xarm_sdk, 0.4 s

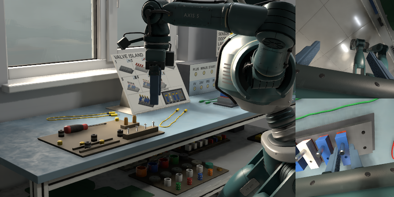R -39 -800 75, 0 -1 -100, -63 -77 1, 21. L 348 370 259, 0 0 -100, 0 -100 0, 110. Base. Camera 287 1441 475, 7 -98 -21, -100 -8 1
right.set_servo_cartesian([-38.8, -800.1, 75.0, 179.6, 0.0, -39.4])
right.set_gripper_position(163)
left.set_servo_cartesian([347.5, 369.8, 258.9, -180.0, 0.0, 0.1])
left.set_gripper_position(850)
base.move(0.0, 0.0, 0.0)

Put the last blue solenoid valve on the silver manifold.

right.set_servo_cartesian([-38.4, -800.5, 68.2, 179.5, 0.1, -39.2])
right.set_gripper_position(2)
left.set_servo_cartesian([347.6, 369.9, 258.8, -180.0, 0.0, 0.1])
